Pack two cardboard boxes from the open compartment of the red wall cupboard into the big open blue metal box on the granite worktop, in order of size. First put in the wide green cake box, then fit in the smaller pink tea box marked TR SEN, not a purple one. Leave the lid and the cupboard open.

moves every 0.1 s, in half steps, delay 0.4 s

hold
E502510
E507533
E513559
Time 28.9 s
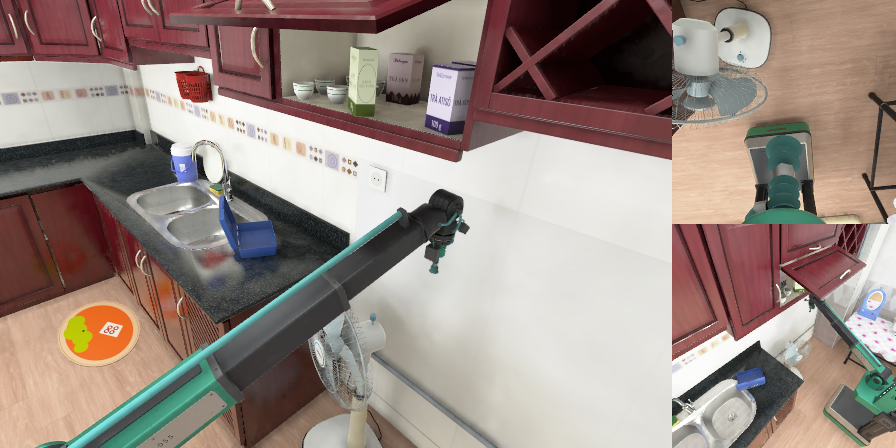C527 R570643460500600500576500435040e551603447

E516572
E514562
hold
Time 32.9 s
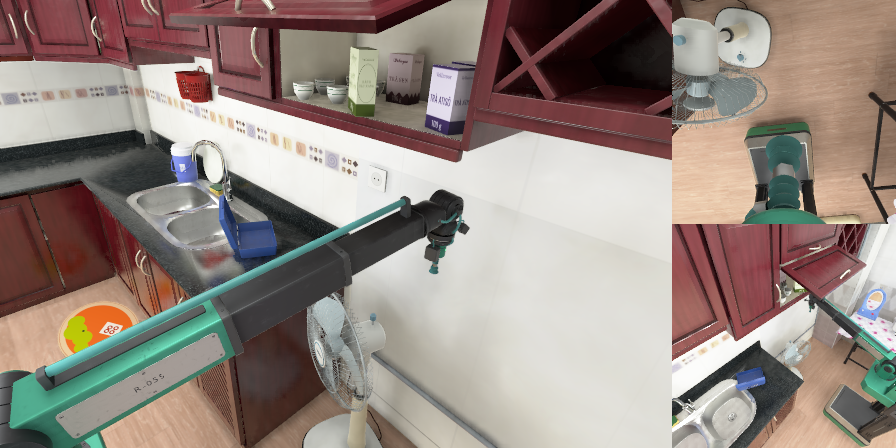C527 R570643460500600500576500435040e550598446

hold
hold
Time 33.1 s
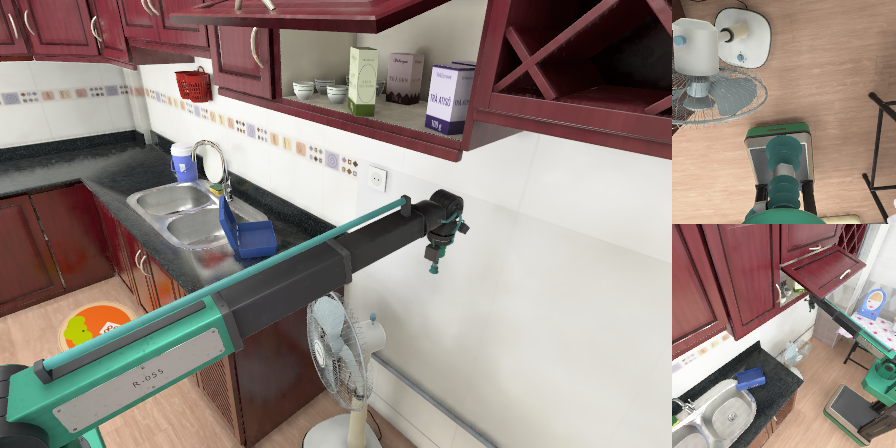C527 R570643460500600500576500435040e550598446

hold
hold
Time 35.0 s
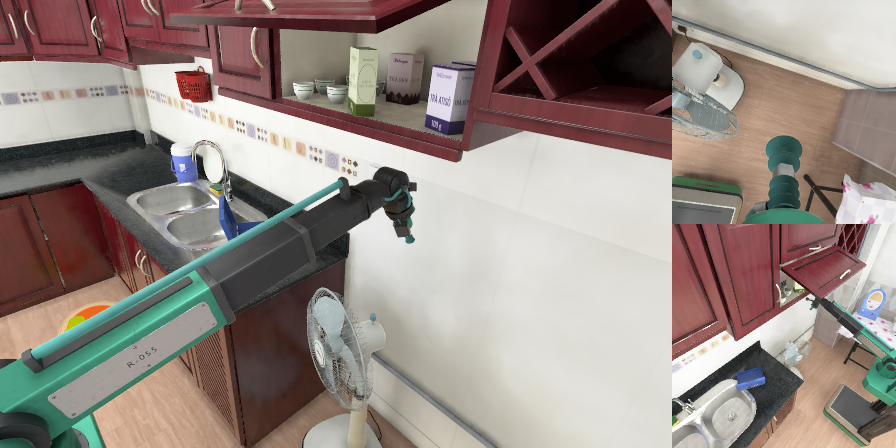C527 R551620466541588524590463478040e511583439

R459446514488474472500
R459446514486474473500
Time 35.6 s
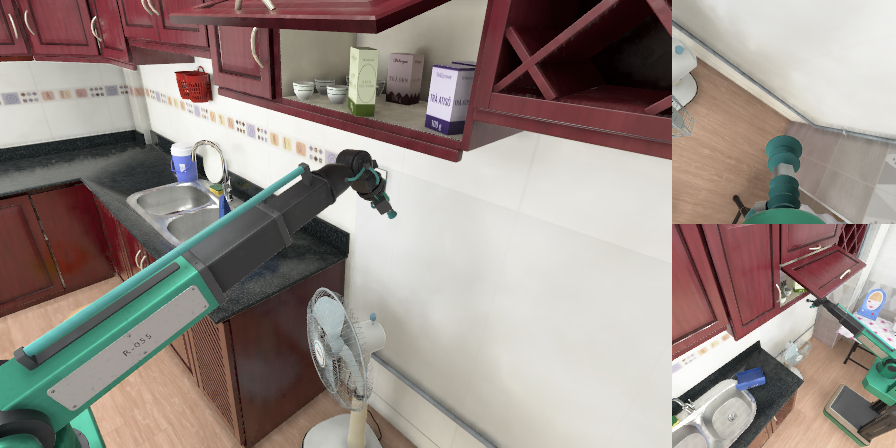C527 R538603471559575529577437508040e491574440

R461440518479480473500
R462440519477480475500
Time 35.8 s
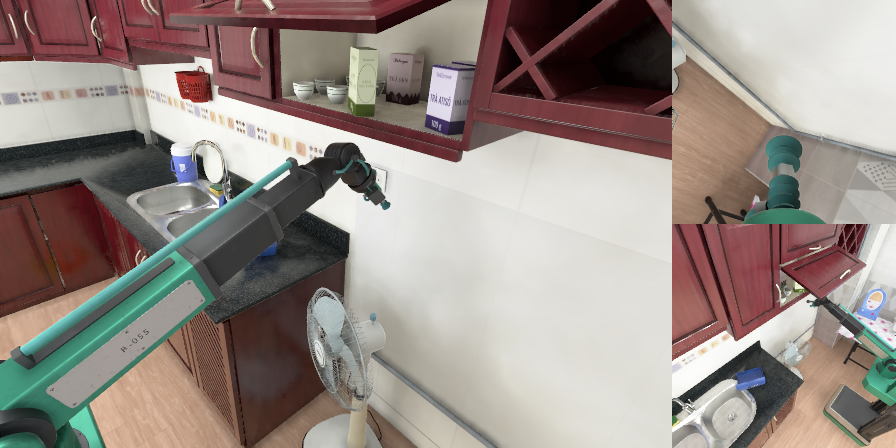C527 R534598472564571529570431518040e486571441

R461438521477482475500
R462440519474484474500
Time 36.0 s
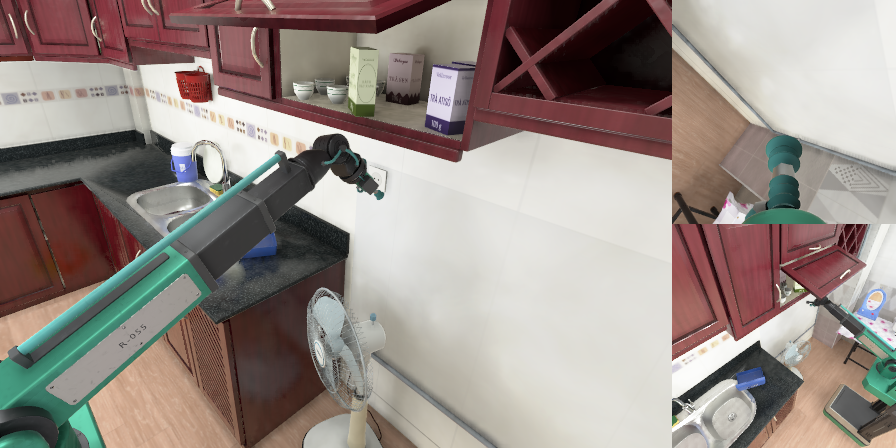C527 R530592474568567529561426529040e480568443

R461438521473484472500
R463438521473484472500
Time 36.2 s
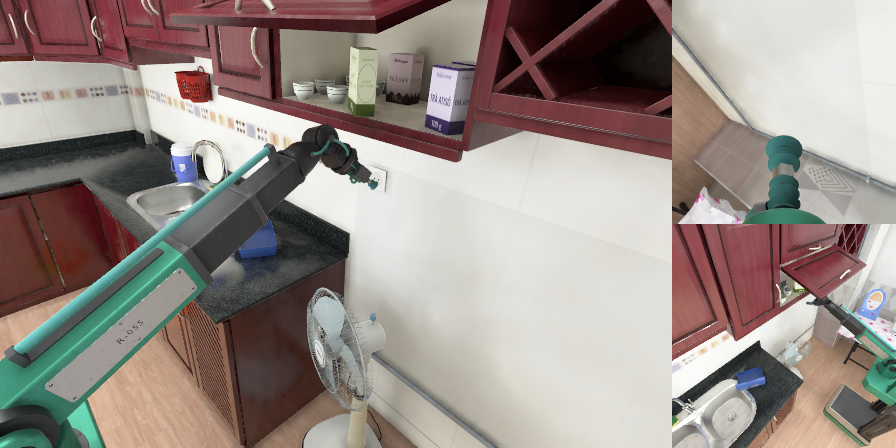C527 R526586476572563529551423539040e475564445

R466442521474486474500
R467440523473486472500
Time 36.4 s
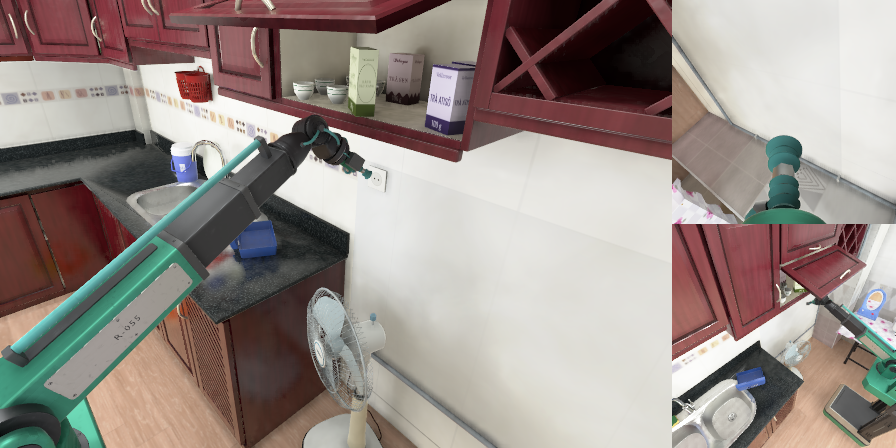C527 R522579478576559529542423548040e470561447

R467444523472488474500
R469446525472490474500
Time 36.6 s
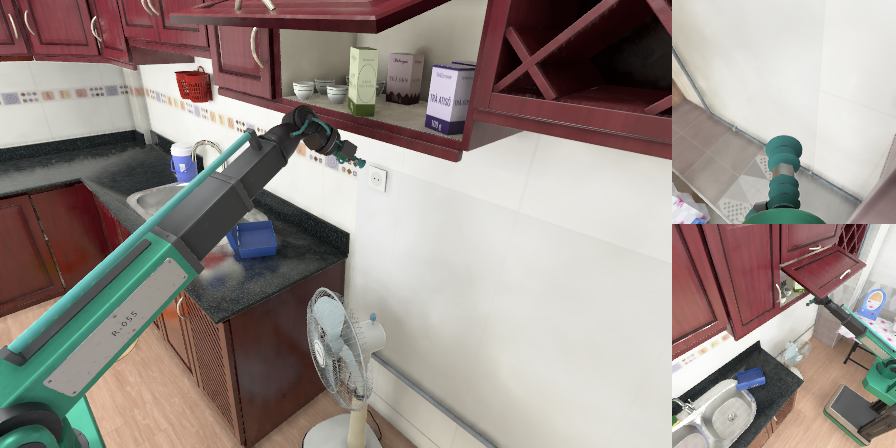C527 R517573480580554528531424558040e465557449

R472448527472492474500
R475448527472492474500
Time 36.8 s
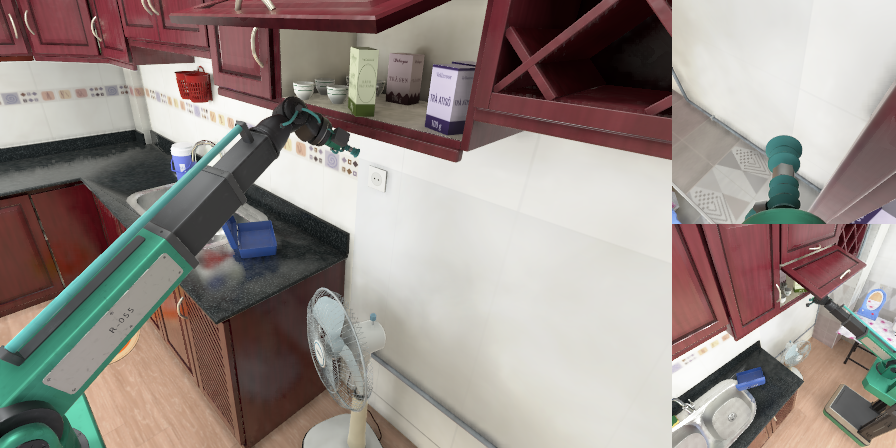C527 R514567482583549527521428566040e461554451

R477450526472492474500
R479456525473494472500
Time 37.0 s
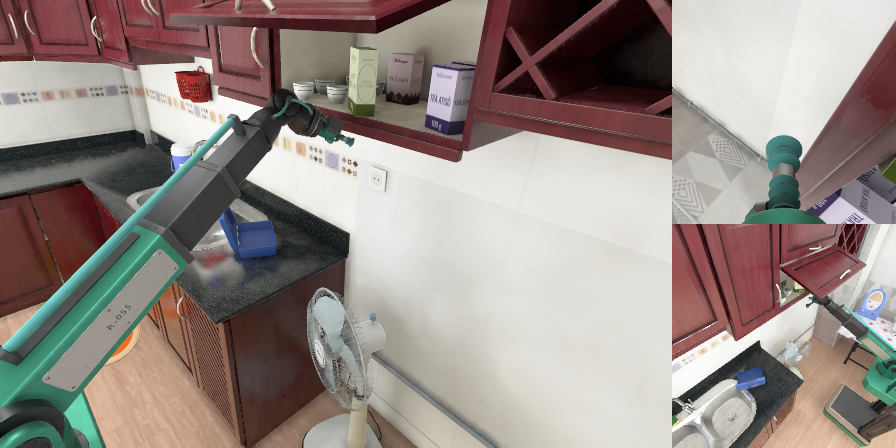C527 R511561485586543526511434574040e457551454

R481462526474496474500
R481466526473496475500
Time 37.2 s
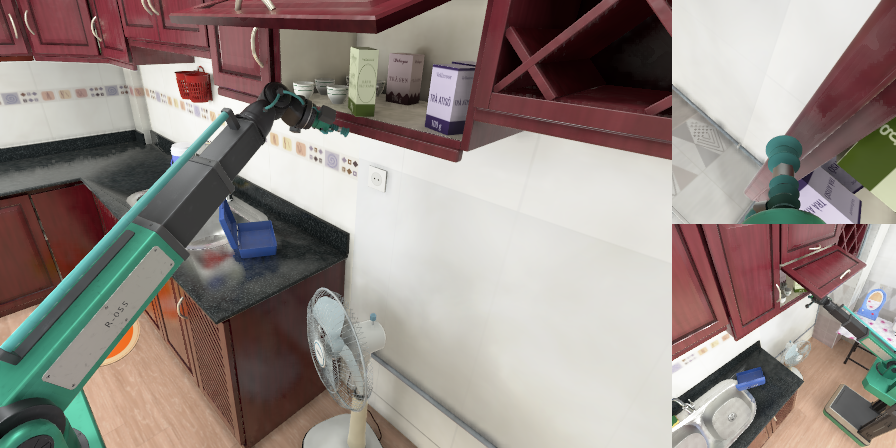C527 R508556488589538524503441581040e453549458

R483472522475498479500
R487476519478498479500
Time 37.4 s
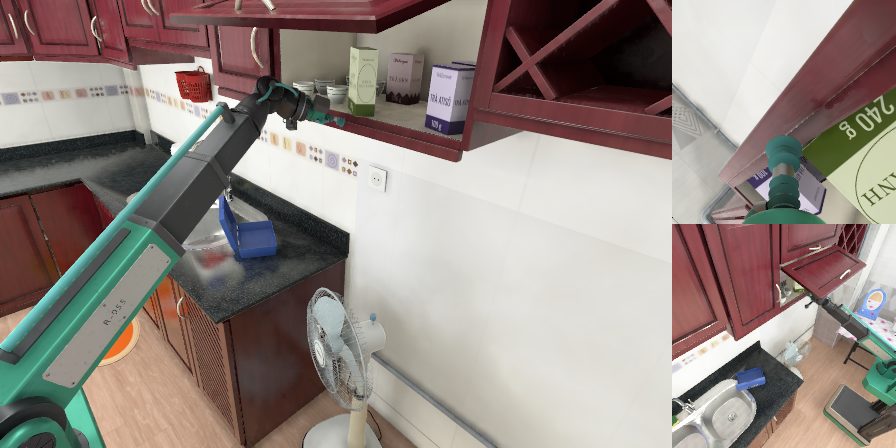C527 R505551490592532523496449586040e450547460

R490478517480500482500
R490482514481500484500
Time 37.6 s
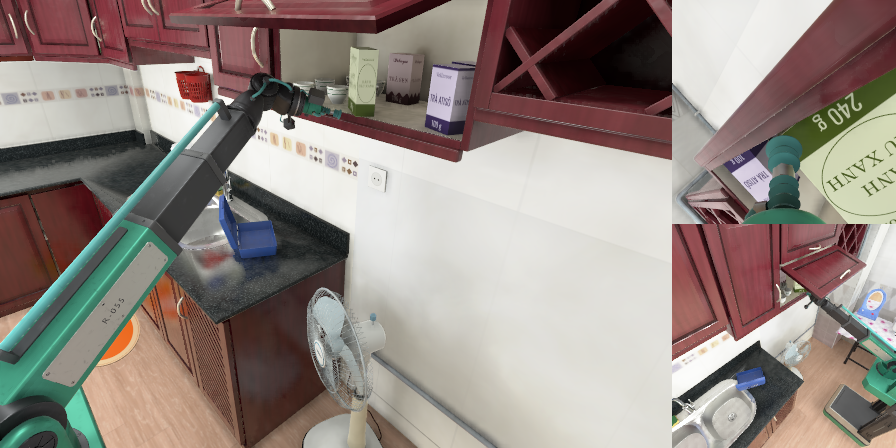C527 R503547493594525522490458590040e448547463

R489484513482500486500
R491488511484500484500
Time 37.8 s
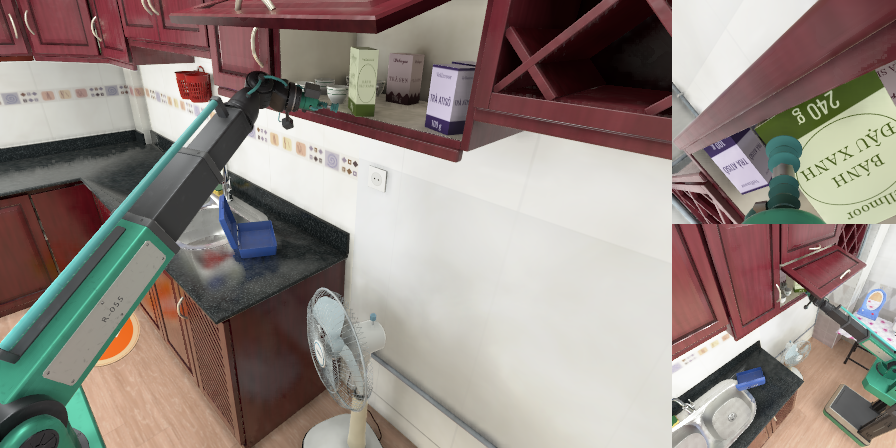C527 R502544495596520520487467594040e446547466

R493488510485502486500
R494492509486502488500
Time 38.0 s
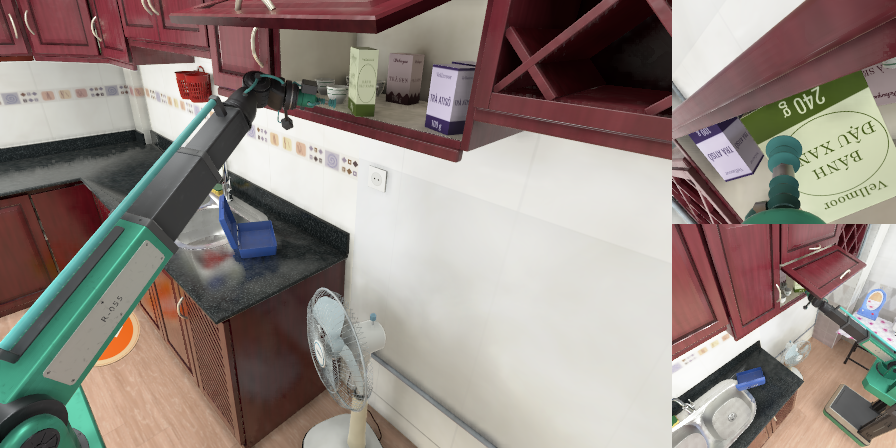C527 R501542497597515519485475596040e445547468

R495492506487502489500
R493494505487502489500
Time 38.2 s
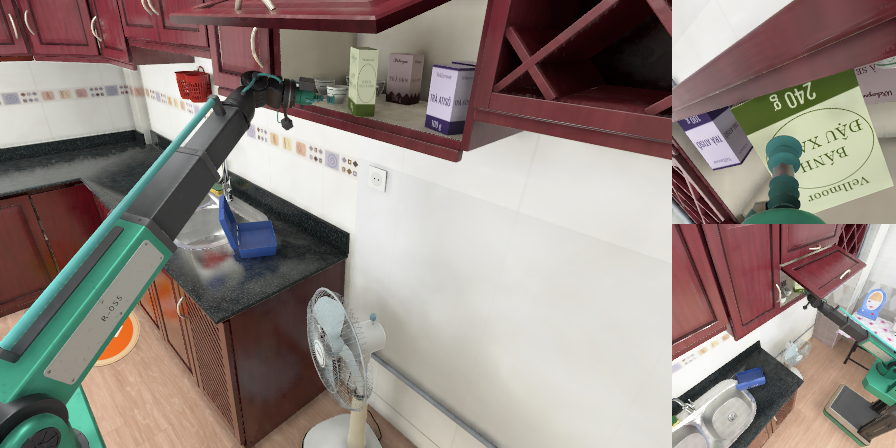C527 R500540498598511519484482597040e444547469

R493494505487502489500
R495496503489502491500
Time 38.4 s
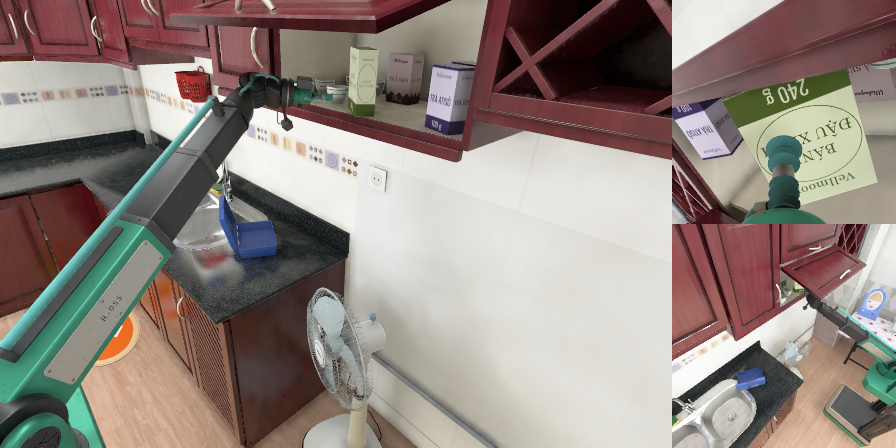C527 R499539499598507517484487598040e443548471

R497496502494500495500
R498498501496500498500
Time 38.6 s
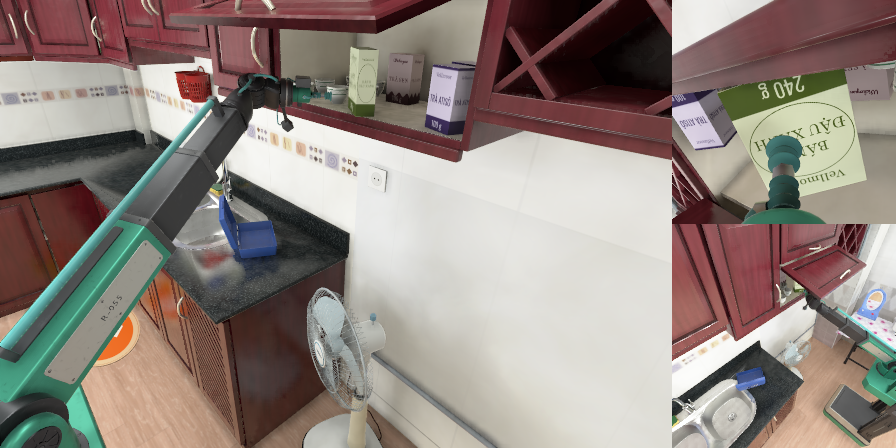C527 R498539500599504517484492598040e442548471

R500500500
hold
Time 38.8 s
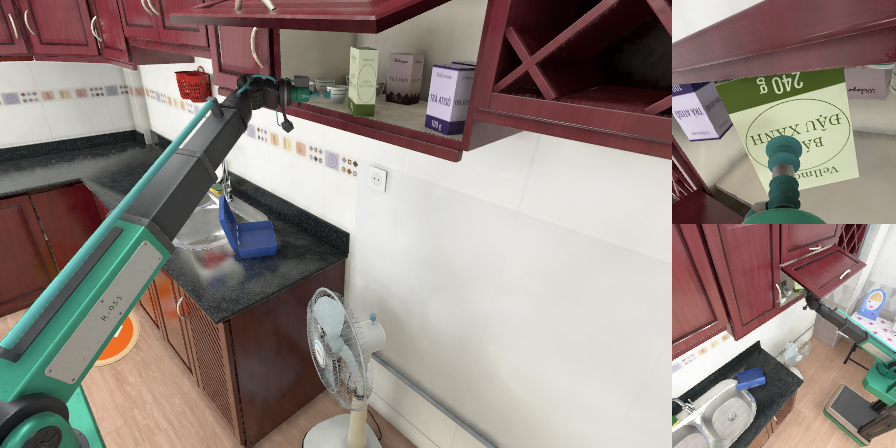C527 R498538500599501516484498599040e442549472

hold
hold
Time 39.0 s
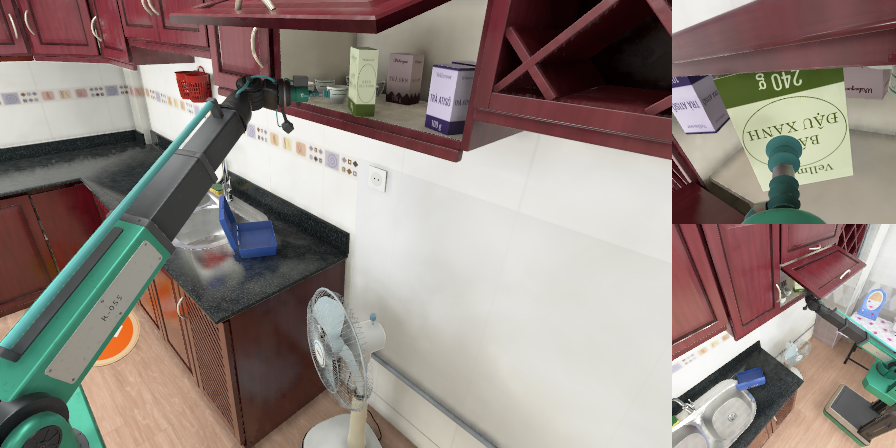C527 R497538500599500516484500599040e442549472

R521498505500500500460
R540498508
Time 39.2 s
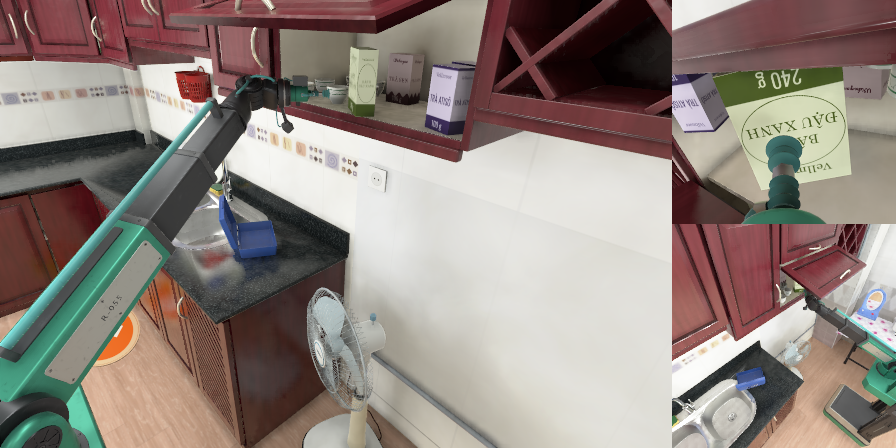C527 R497538500599500516484500599040e442549472

R554500511
R550500509
R539498507
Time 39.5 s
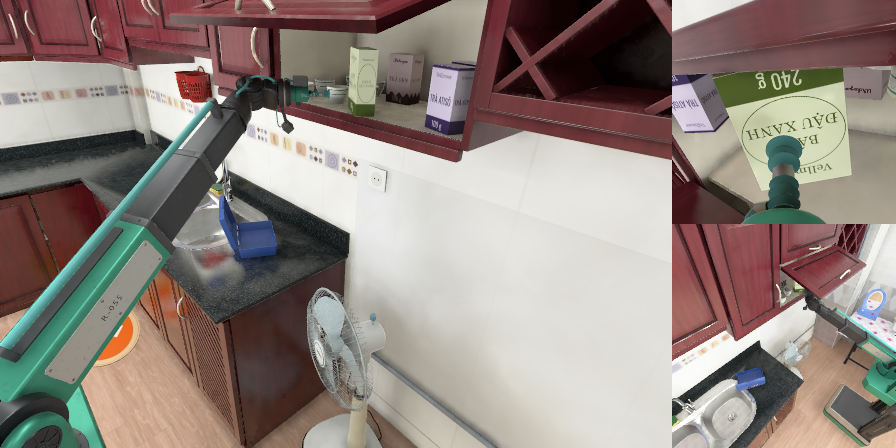C527 R498538501599500516484500599040e443549473

R531498505
R525500504
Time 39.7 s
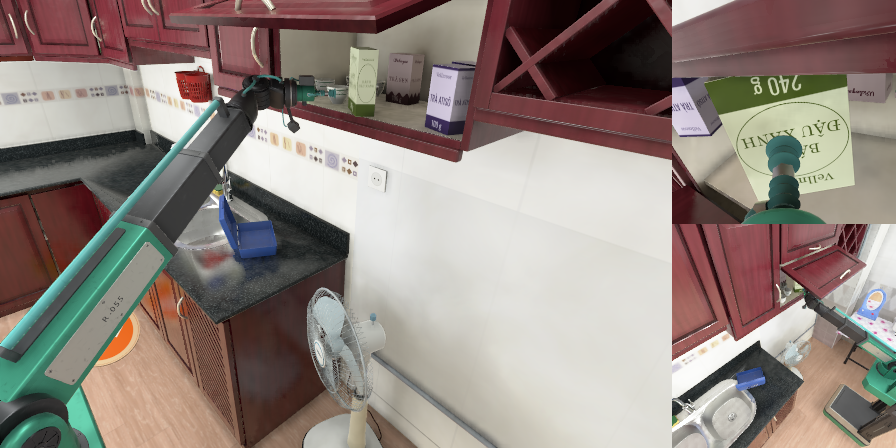C527 R504538502599500515485500599000e448549474

R520500503
R511500502
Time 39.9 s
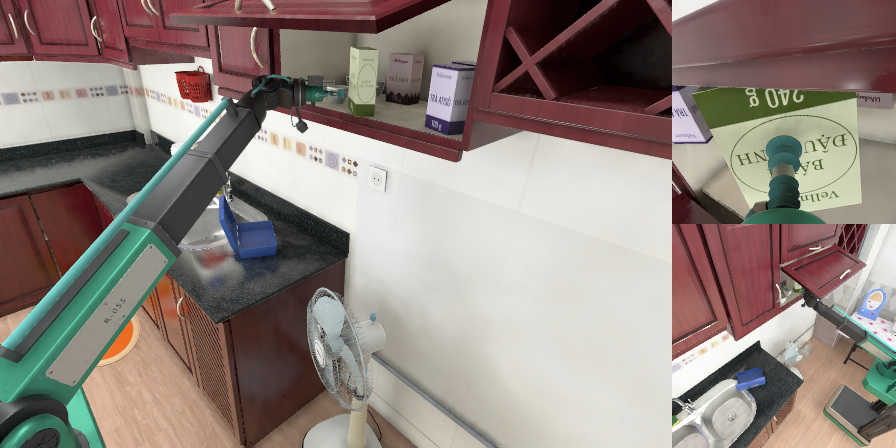C527 R508538503599500516484500599000e451549475

hold
hold
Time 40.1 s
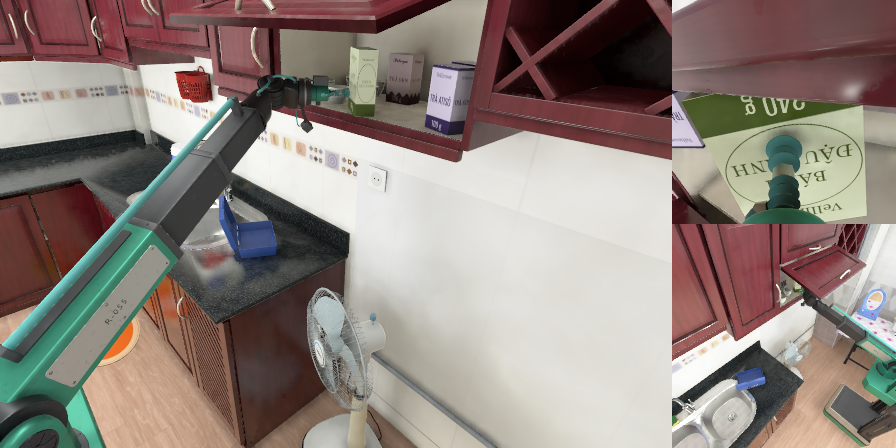C527 R511538503599500515485500599000e454549475

R500482497
R497468495
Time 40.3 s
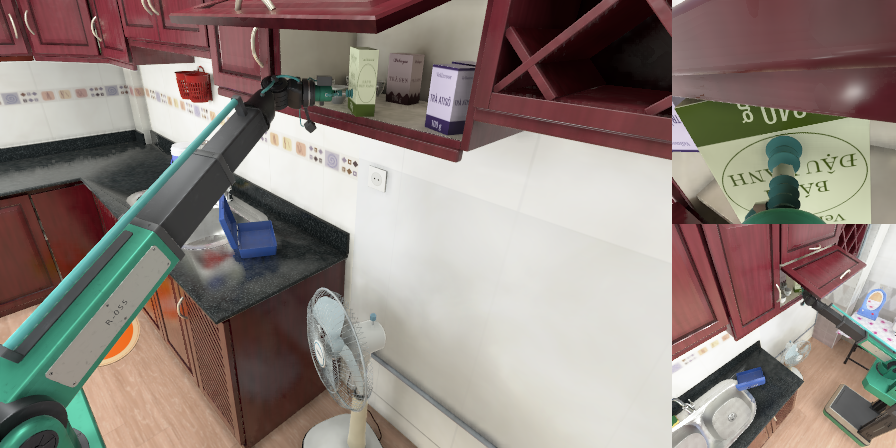C527 R512538503599500516484500599000e455549476

R489464488
R483474483
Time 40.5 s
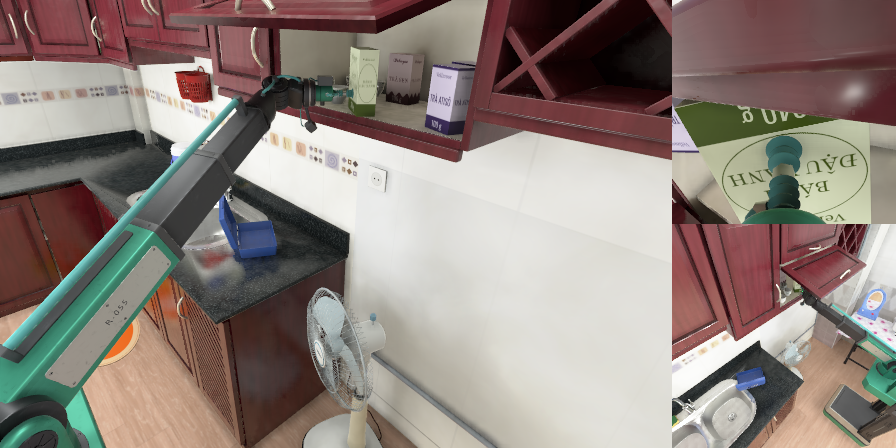C527 R512538503599500516484500599000e455549476

R488484486
R495494493502502499500
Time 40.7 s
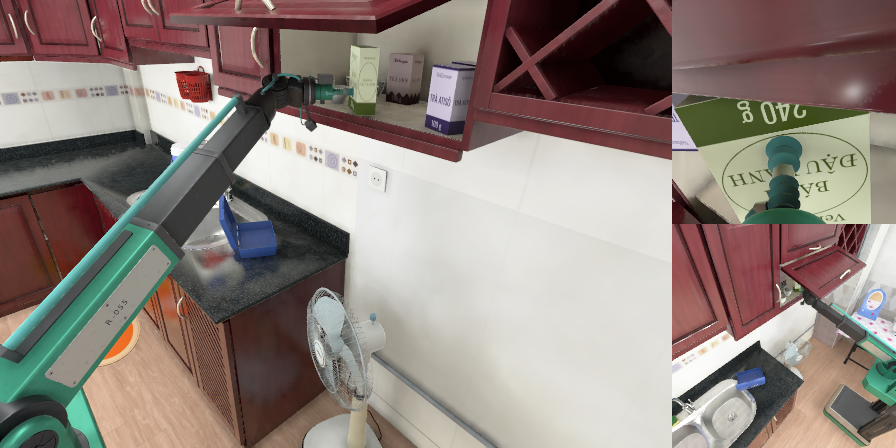C527 R512535503599500515485500599000e455546475

hold
hold
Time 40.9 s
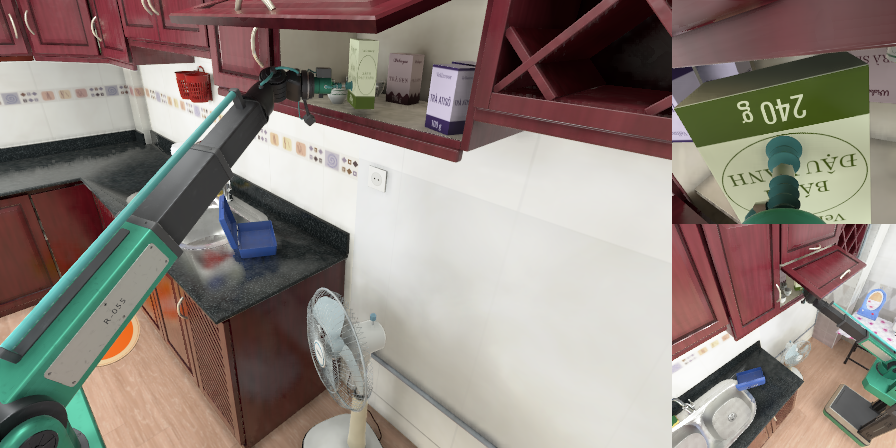C527 R510532501599500516484500599000e454543474

R474492499501494504500
R447488494501486509500
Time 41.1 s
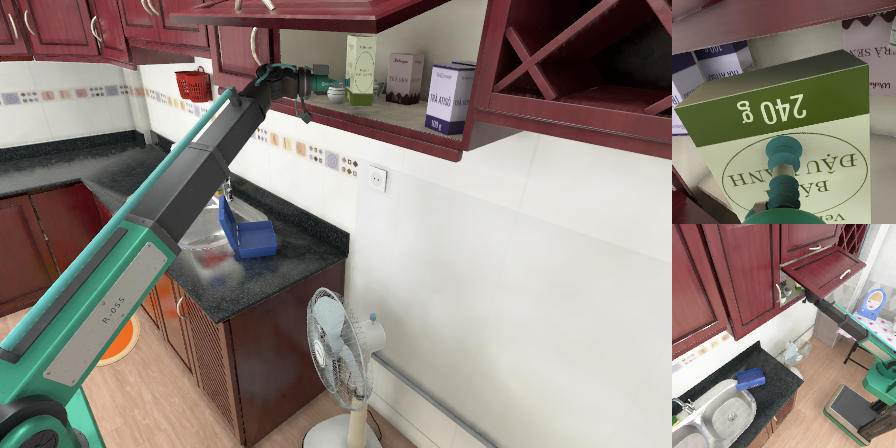C527 R510531500599500515485500599000e453543473

R414486492502478516500
R398492491501474519500
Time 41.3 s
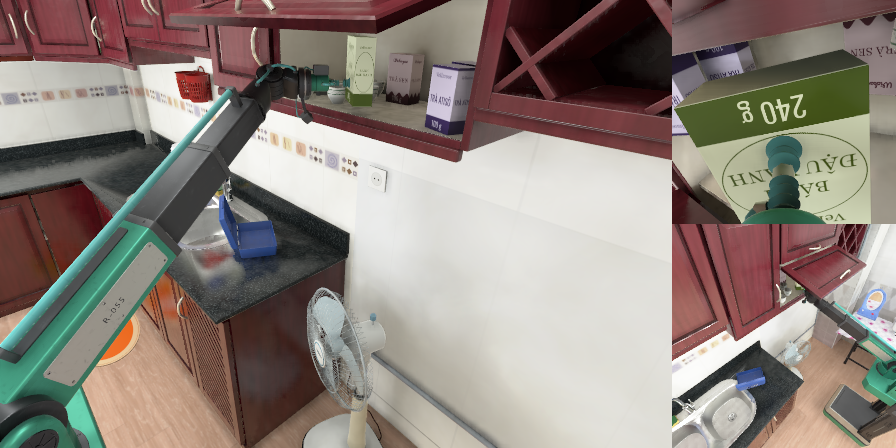C527 R510531501599500515485500599000e453543474

R390504497501472522500
R390522500498472521500
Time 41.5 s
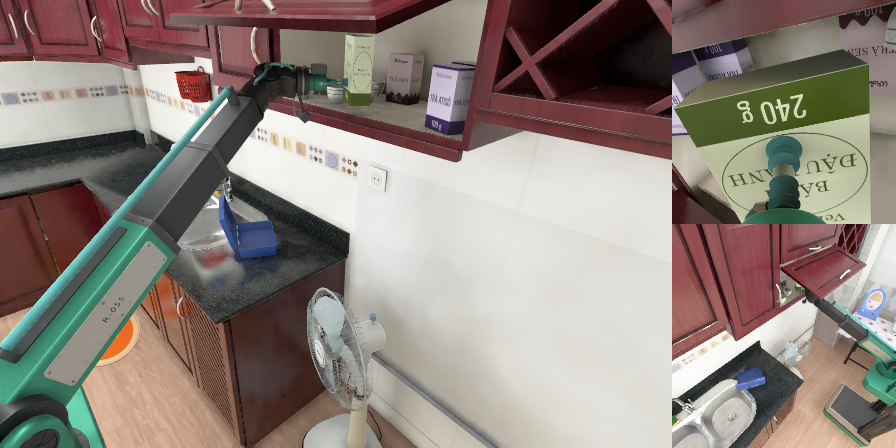C527 R505530500598503519481499598000e448541471

R401544509495472521500
R408564516493472522500
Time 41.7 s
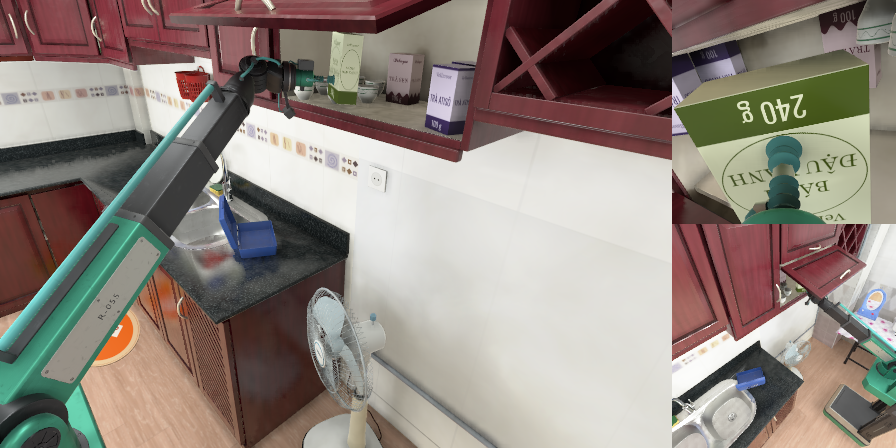C527 R492529499595511530470496595000e441538466

R419578523492474520500
R426586528491476519500
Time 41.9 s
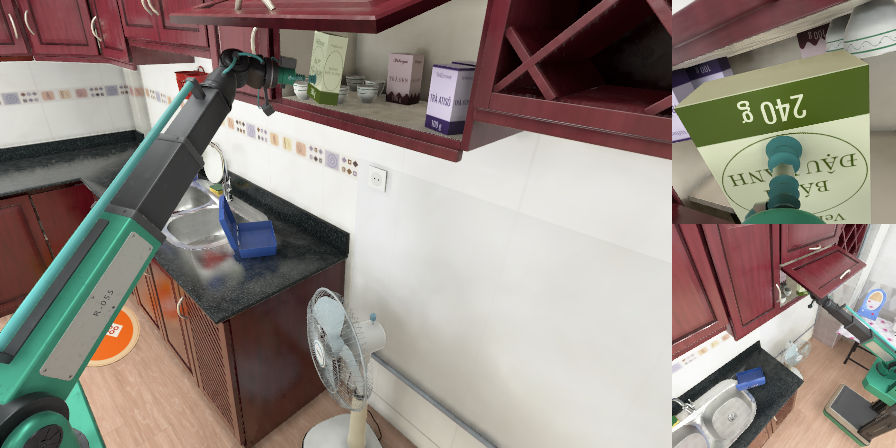C527 R483531500591517537463495593000e432537462

R436588531489478515500
R440594533489478515500
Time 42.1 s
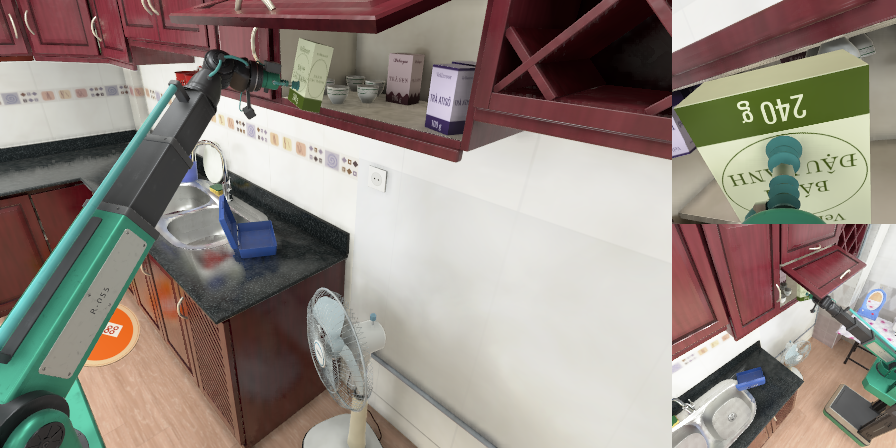C527 R473537501586524545455494589000e426539459

R445594537489478513500
R447594540489478513500
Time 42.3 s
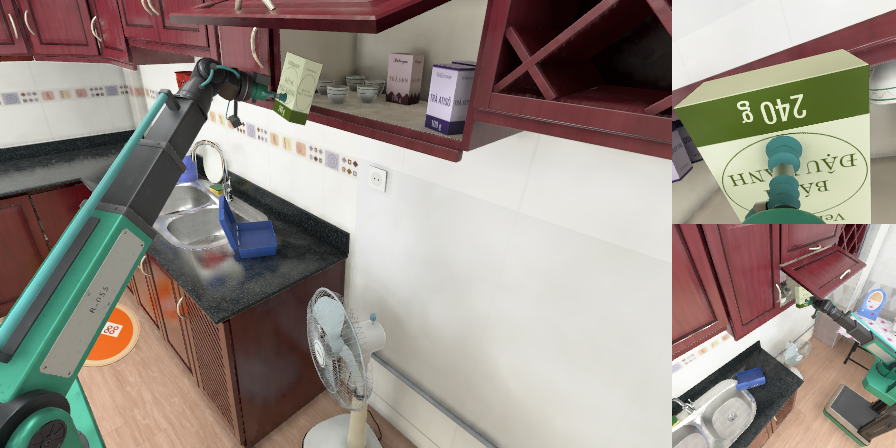C527 R466546504580531552448494585000e422544458

R450596543489476513500
R455596547491476511500
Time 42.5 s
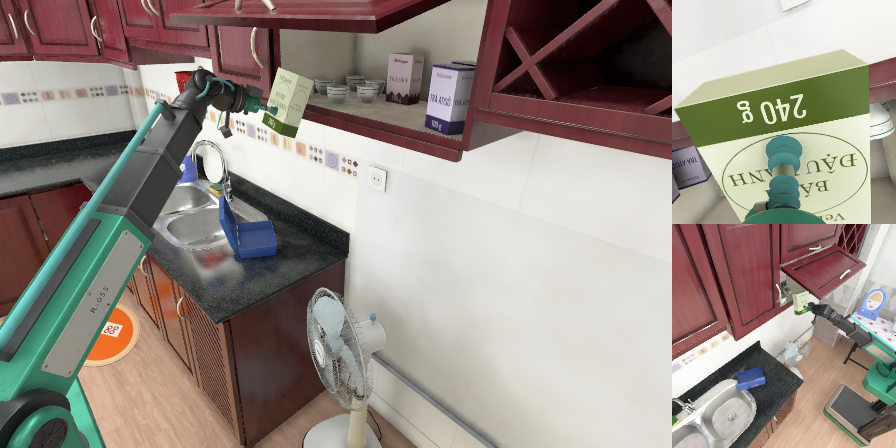C527 R459556507574538556442494581000e419550459

R458594552490478510500
R464590557489478508500
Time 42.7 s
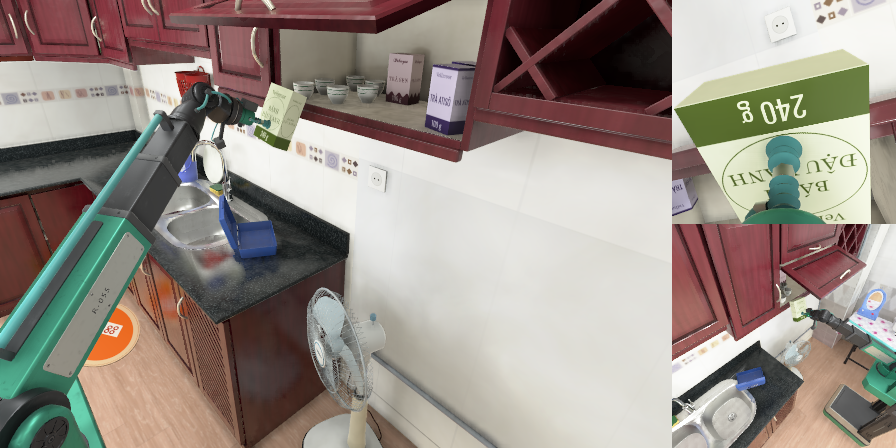C527 R454565511568543560436495576000e416556461

R466590563489476508500
R471590567489476508500
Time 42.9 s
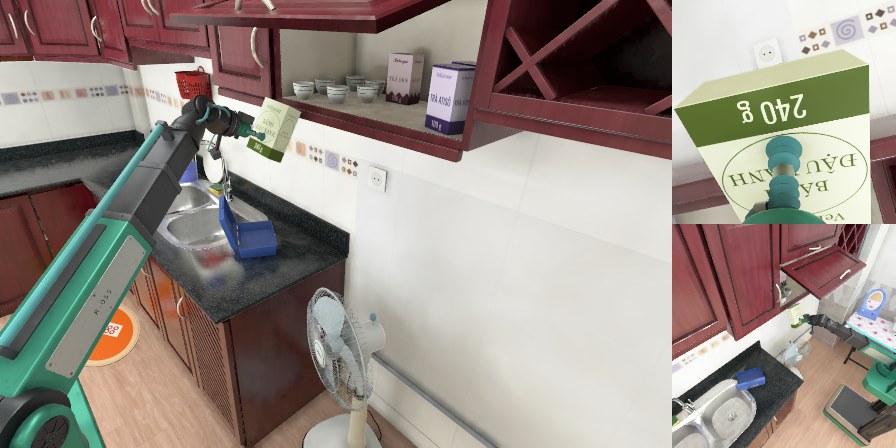C527 R449575516560548564430494571000e415563463

R473588568487478506500
R474588570487476506500
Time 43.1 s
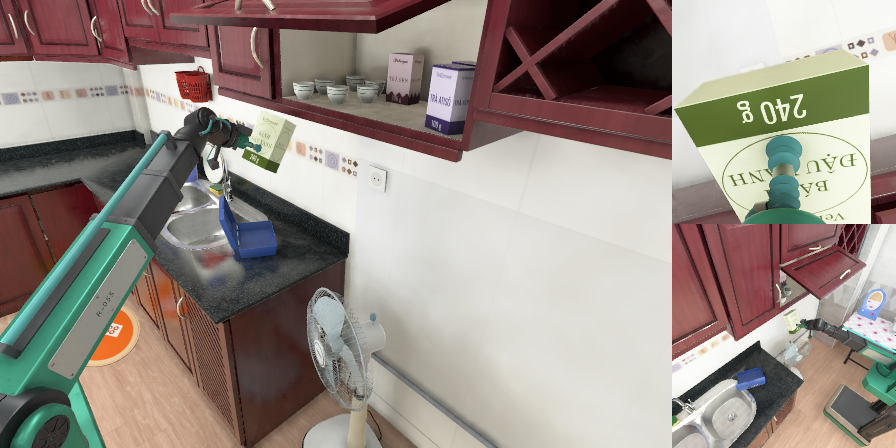C527 R445585522554552566425495566000e414569467

R474584570489476505500
R475586572489476505500
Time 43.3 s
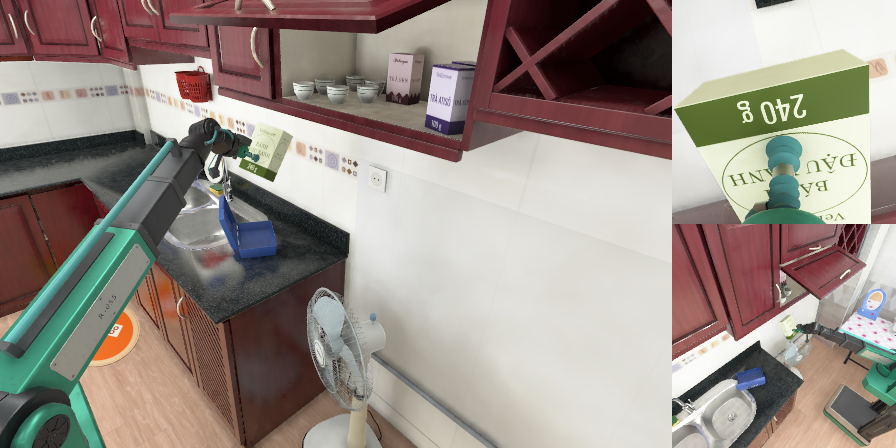C527 R442594528547556568419495559000e415575472

R476586573488476504500
R477586575486476505500
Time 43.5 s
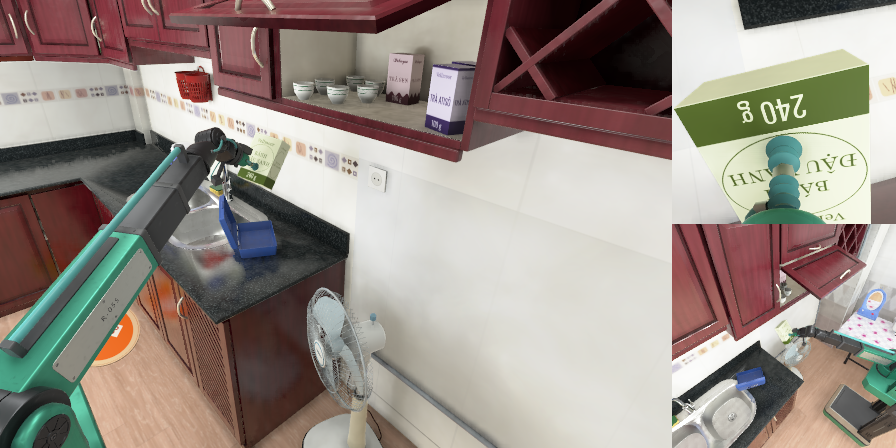C527 R439606538538561569414496551000e415581479

R479584574486476505500
R479584574485476503500
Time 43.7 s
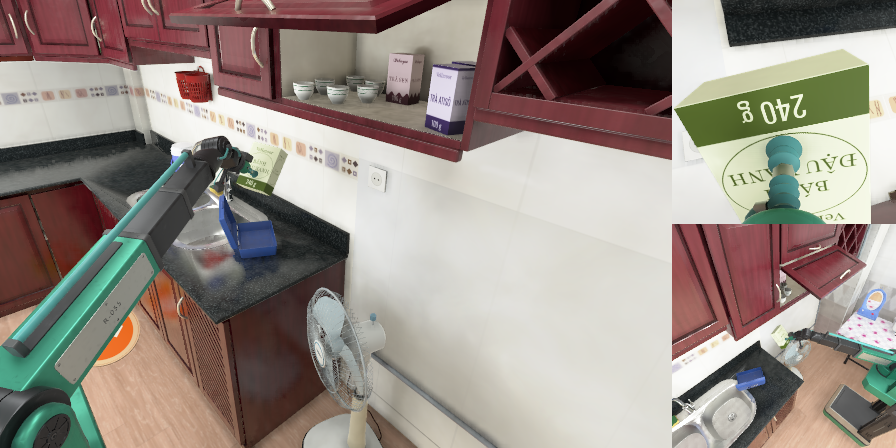C527 R437612543533564570411497545000e416587486

R479584574487476502500
R479584574487478502500
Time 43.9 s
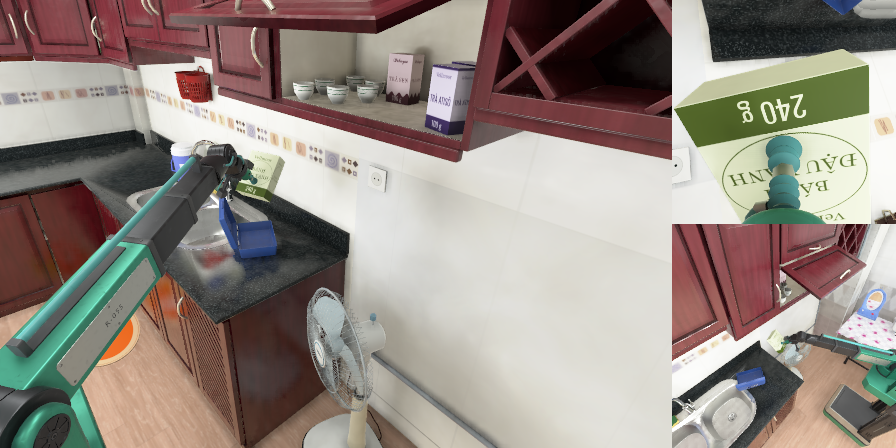C527 R434621551526568569407497538000e417593493

R480582575485478503500
R480582575482476503500
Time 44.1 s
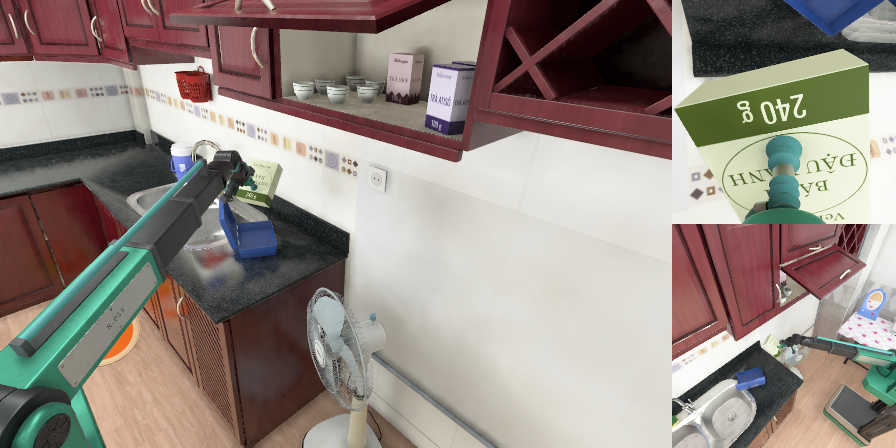C527 R432630559519572567404498530000e418599502

R480584575481476501500
R479582574483476500500
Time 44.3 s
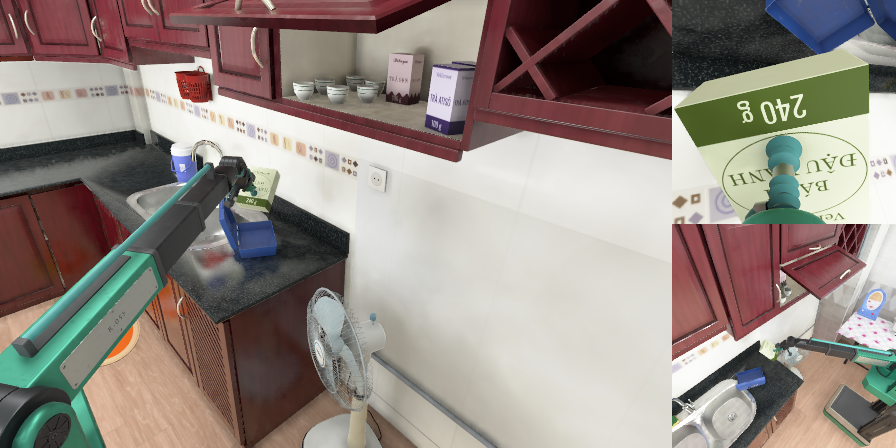C527 R430639566513575565402499522000e419606511

R477582575480476499500
R478582577480476499500
